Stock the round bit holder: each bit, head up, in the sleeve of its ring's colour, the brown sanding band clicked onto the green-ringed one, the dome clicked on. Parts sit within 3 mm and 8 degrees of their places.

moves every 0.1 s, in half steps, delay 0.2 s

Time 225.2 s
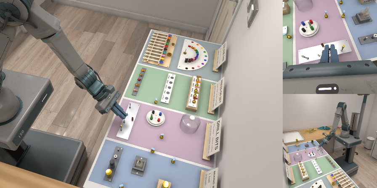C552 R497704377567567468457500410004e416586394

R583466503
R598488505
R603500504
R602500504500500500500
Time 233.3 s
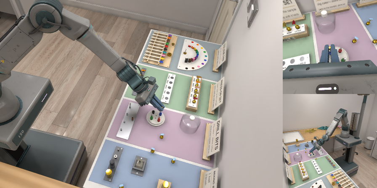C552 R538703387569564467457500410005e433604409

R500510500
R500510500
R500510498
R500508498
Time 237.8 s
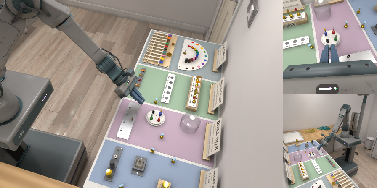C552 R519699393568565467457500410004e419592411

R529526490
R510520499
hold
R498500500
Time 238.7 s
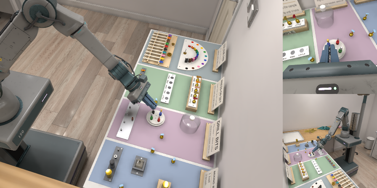C552 R530703390570563467457500410004e428601411

R500510498
R500512498
R500512500
R500512500
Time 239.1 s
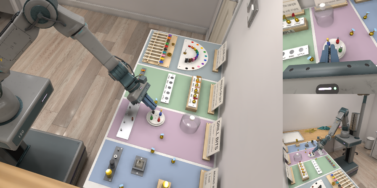C552 R530704390570563467457500410004e429602411

R500510500
R500508500
hold
hold
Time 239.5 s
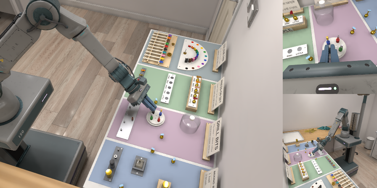C552 R530707390570563467457500410004e431603411

R498500500500500500516
hold
R500500500
hold
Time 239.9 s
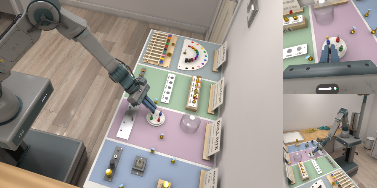C552 R529707390570563467457500410019e431603411

R498496500
R488482504
R472470504
R448464491500500502500
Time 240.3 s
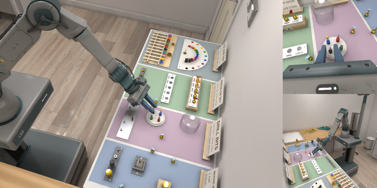C552 R529707390570563467457500410020e431603411

R430470475501500504500
R422480458503500506500
R425498454503500506500
R442524461
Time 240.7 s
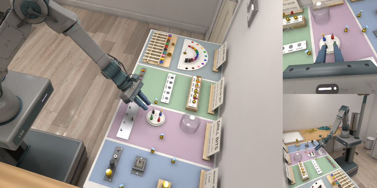C552 R520701388569564467457500410020e423595408

R463542479
R481550493500500502500
R492548499
R498538500
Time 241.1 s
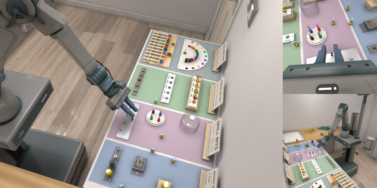C552 R507704381568566468457500410020e420590401

R500528500
hold
hold
R500500500
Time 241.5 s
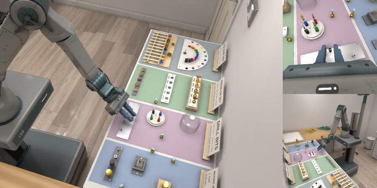C552 R506713380567567468457500410020e426595400

hold
R500500500500500500480
hold
hold
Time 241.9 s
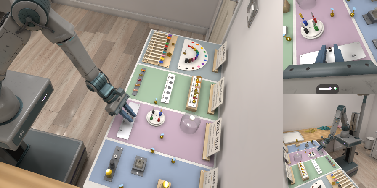C552 R506713380567567468457500410015e426595400

hold
R500496500
R500482500
R502464500
R506444499
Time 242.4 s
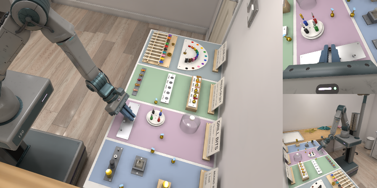C552 R506712380567567468457500410008e426595400

R520436499e460474516
R553448503e484496528
R580468507e513518535
R586488507
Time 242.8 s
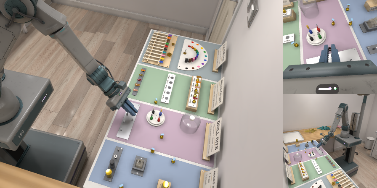C552 R509701380567567468457500410008e419590401

R571500504
R545512502
R522518501
hold
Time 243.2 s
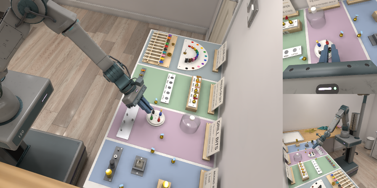C552 R525699382567567468457500410008e424595408

hold
hold
R500500498
hold
R502504498
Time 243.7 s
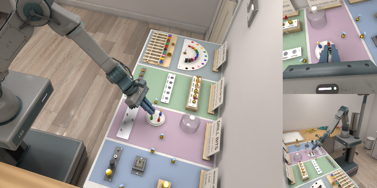C552 R527701382567567468457500410008e427598408

R502506500
R500508500
R498510500
R500512500
R500512500
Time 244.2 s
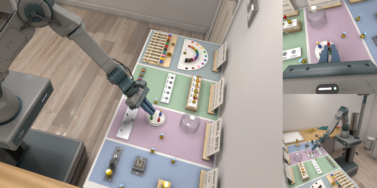C552 R527702382567567468457500410008e427599408

R500510500
R500508498
hold
R500502500
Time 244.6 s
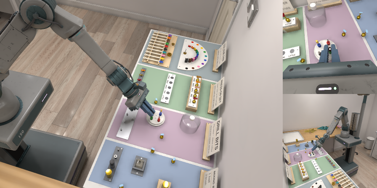C552 R527704382567567468457500410008e429600407

hold
hold
R500508500
R500516500
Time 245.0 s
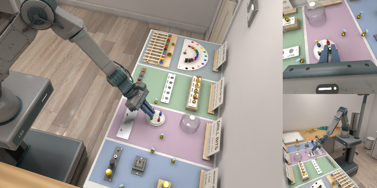C552 R527705381567567468457500410008e429600407

R500520500
R500524500
R500524500
hold
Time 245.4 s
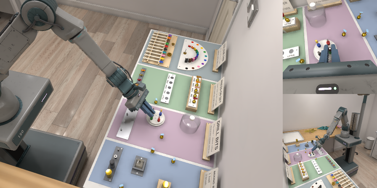C552 R527705381568565467457500410008e430600406

hold
R498512500
R498504500503500506512
R500502498
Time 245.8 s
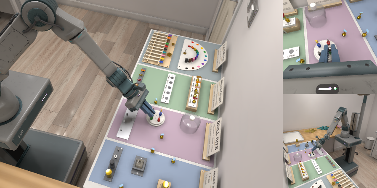C552 R527705382569565467457500410008e430600406

hold
R500498500
R500496500
R500480500
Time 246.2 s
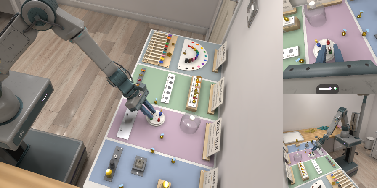C552 R527706381567567468457500410020e430600407

R504462497
R522452495
R548456494498500498524
R577472489497500496500
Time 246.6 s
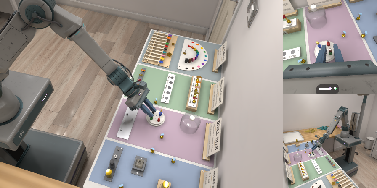C552 R528702381567567468457500410020e427598408

R597492485
R606500482499500496500
R607502484497500496500
R601502488497500494500
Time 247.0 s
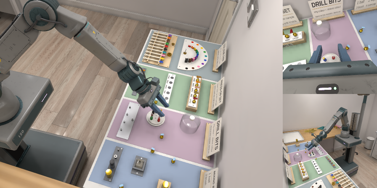C552 R542695379568565467457500410044e433603405

R595502487
R573500490
R549500491499500496500
R524500495
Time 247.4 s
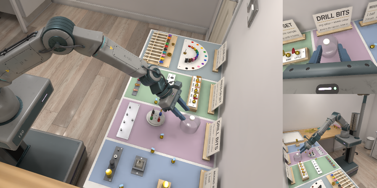C552 R563696376570563466456500410044e445616394

R508500501
R502498500
hold
R500500500
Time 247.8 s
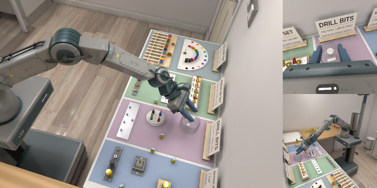C552 R570696375571562466456500410044e449622391

R498502500500500500490
R500510500
R500518502
R500522502
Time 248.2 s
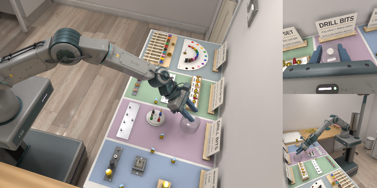C552 R570696375571562466456500410035e449622391

R500518502
R500512498
hold
R498500500
